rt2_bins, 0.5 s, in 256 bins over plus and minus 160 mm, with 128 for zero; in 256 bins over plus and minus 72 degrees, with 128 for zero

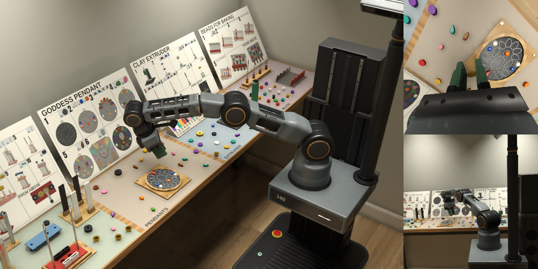R 374 -448 863, -33 28 -90, 65 76 0, 21. Base. Camera 1399 518 1879, -66 -50 -56, -60 80 0

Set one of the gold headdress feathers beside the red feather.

0 143 138 102 128 128 146 204 128 128 128
